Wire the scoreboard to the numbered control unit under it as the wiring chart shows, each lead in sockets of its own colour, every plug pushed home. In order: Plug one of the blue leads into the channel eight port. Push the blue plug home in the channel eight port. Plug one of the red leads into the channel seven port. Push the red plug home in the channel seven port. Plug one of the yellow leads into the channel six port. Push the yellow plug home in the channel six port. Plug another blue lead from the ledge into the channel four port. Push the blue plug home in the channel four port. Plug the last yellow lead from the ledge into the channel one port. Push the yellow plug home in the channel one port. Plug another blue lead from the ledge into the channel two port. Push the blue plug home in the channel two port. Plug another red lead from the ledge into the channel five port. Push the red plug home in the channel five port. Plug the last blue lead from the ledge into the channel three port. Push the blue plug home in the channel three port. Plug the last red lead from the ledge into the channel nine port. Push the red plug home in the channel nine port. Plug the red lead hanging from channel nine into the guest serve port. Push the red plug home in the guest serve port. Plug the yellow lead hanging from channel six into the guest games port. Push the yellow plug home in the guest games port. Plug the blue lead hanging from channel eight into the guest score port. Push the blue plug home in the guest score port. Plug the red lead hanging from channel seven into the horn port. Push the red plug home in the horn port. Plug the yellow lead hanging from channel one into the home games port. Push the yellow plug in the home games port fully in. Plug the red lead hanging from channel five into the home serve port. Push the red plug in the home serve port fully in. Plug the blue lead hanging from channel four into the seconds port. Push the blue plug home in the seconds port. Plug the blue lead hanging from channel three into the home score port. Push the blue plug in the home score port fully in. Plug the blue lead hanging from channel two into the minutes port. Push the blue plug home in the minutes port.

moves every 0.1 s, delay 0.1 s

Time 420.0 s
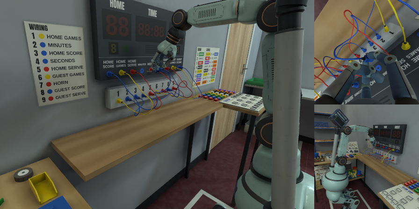C519 R499534472460590519420456541021t500528600i512504645m486505647e594478406

R484507525501520501500
R487507519501513501500
R491505512501506500500
R494503507501502500500
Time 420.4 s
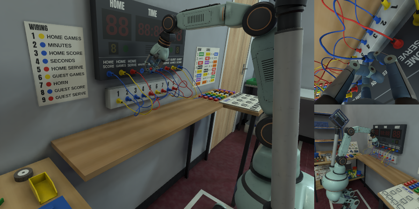C519 R493537483466589530434455560021t500528600i512504645m486505647e585481412

R497501503
hold
hold
hold
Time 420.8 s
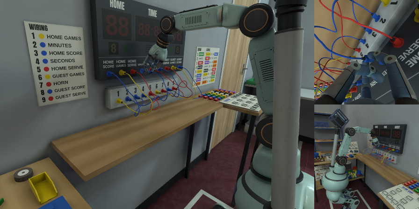C519 R492538484466589531434454560021t500528601i512504645m486505647e583482413

hold
R498500501503503503500
R495500501505506506500
R495499501504505505500
R496499502
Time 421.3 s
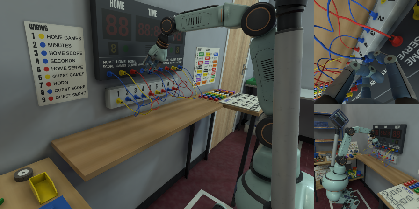C519 R491538484464586535439450561021t500528600i512504645m486505647e585481412

R497500503500500500500
R497500503
R497500503
R497500502
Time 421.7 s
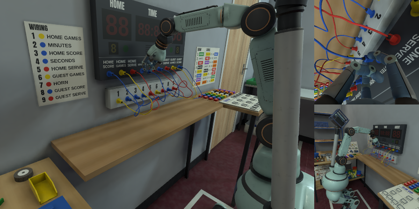C519 R490538486463585537440448561021t500528601i512504645m486505647e584481412

hold
R499500500
hold
hold
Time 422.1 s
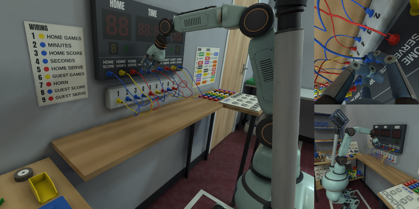C519 R489538486463585537440448561021t500528600i512504645m486505647e583482413

R497500503
R494500507
R492500509
R492499508
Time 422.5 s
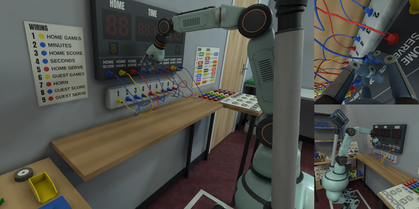C519 R488538487463585537440448561021t500528601i512504645m486505647e581482414

R494499506
hold
hold
hold
Ri506504499m494504499
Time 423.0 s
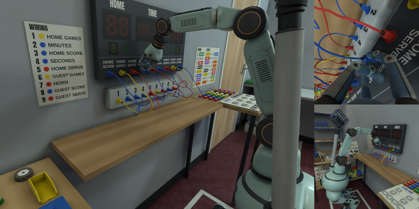C519 R486537489463585537440448561020t500528600i512502644m486502646e579483416

hold
Rt500500501i506504499m494504499
Ri506504499m493505500
Rt500500502i509507502m494506501
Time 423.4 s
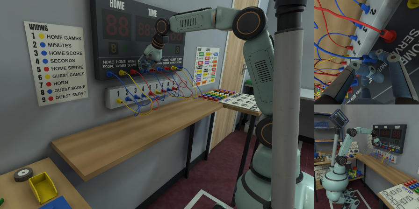C519 R485537490463585537440448561029t500528601i517506643m480506645e579484416

Ri506507503m497506501
hold
Ri500502502m501502501
hold
hold
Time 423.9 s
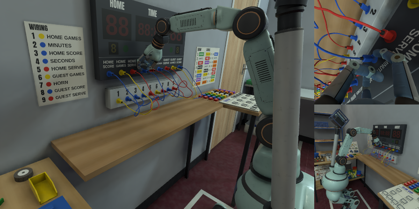C519 R485537490463585537440448561039t500528603i524513646m476512646e579484416

R504500496499499499500
R509501493498497498500
R511501491498496498500
R510500492498496498500
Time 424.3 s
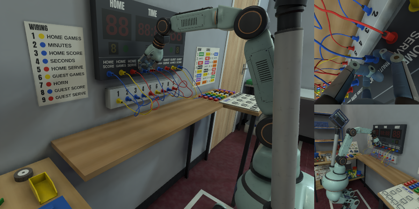C519 R487538488464586535438450560038t500528603i523513646m477513647e580483415

R507500495
hold
hold
hold
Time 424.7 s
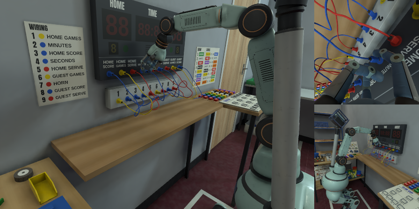C519 R490538486464587532435451559038t500528603i523513646m477513647e583482414

Ri493497501m507496501
Rm507497501
Ri493497501m507497501
Ri493496500m508496500
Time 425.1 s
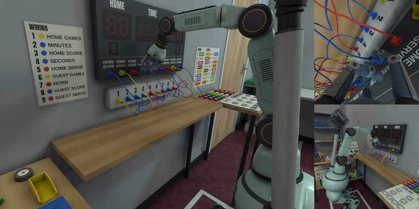C519 R490538486464588532435452559030t500528603i518511647m482510648e583482414

Ri492495499m508495499
Ri491495498m509494498
Ri492495498m507496498
Rm507496498
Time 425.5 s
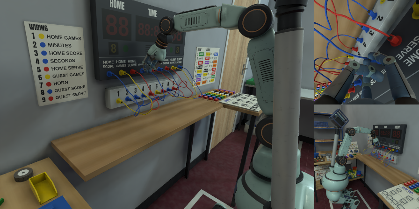C519 R490538486464588532435452559018t500528603i510506647m490505647e582482414

Ri492495497m510495496
R500500500i489494495m513494493
Rt500500497i487494493m515494491
Ri485494491m516496491
R500501500i485495491m517497491
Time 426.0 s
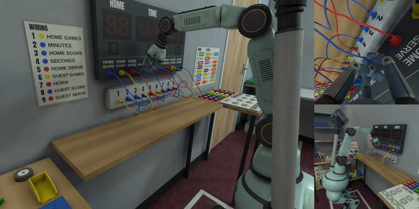C519 R490538486464587532435452559015t500528601i508503647m491503647e582482414

R497501503i484496491m517499491
R493501506
R490501509
R489501510t500500501i496504499m504504499
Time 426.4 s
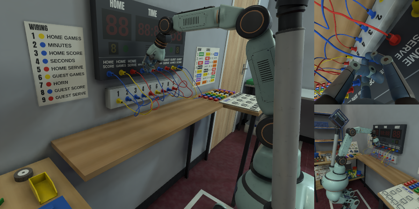C519 R489538487464588532435452559014t500528600i508498645m491499645e581483415

R487500512t500500502i495511501m506510500
R487500512t500500502i496512502m505511501
R490501509i497512502m506511502
Rt500499498i497512503m505511502
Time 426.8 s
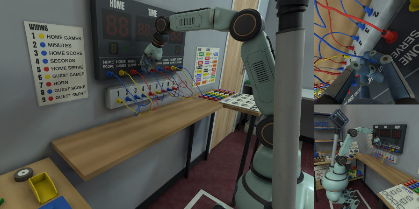C519 R486537490465588532435452559016t500528602i509495644m491495644e577485418

Ri499513504m505511503
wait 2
Ri507504501m493504501
Ri506504500m493504500
Rt500501501i506505500
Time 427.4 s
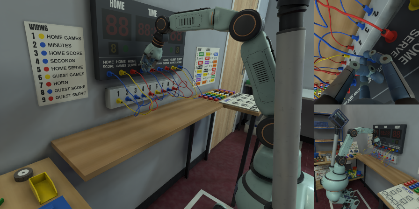C519 R486537490465588532435452559017t500527600i510494644m491494644e577485418

Ri504509500m496508500
Rt500501502i503510500m499513501
Ri506507500m499514500
Rt500499499i510505502m497513501
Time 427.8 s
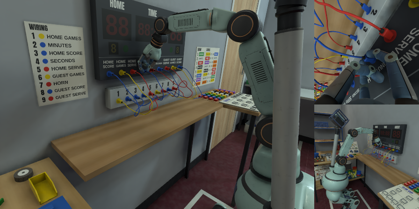C519 R484538492464588532435452559023t500528601i516501643m486499643e576486419

Ri511502502m491510503
Rt500499498i507500502m485504504
Rt500500499i501503502m491501503
Ri498506501m497500501
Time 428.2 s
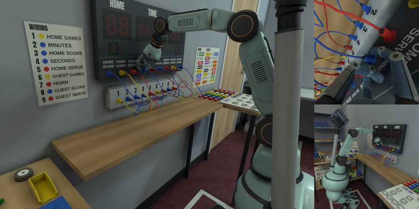C519 R484537492464588532435452559036t500527600i526505645m478511646e576486419

Rt500500501i497506501m502501500
R500499500i498505500m503502500
R502495499t500501502
R504491496t500501502i499502500
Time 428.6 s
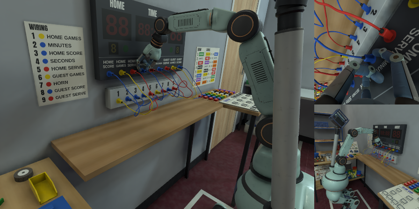C519 R484537492464588532435452559038t500528600i524511647m475512647e576486419

R511483491501500501500
R519477485502500502500t500500501
R531472477503500503500
R539471471504500504500
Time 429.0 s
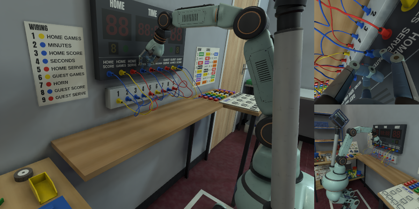C519 R489531488463586534436450558038t500529602i523513647m477513647e581482415

R540474469504500504500
R536480473504500504500
R526487481502500503500
R517491488501500502500
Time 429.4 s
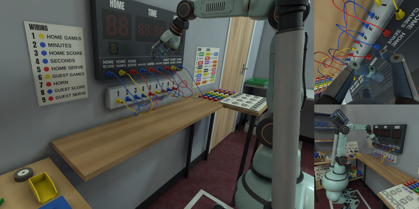C519 R504520475457581540440442554038t500528602i523513647m477513647e602476400

R508496494
hold
hold
hold
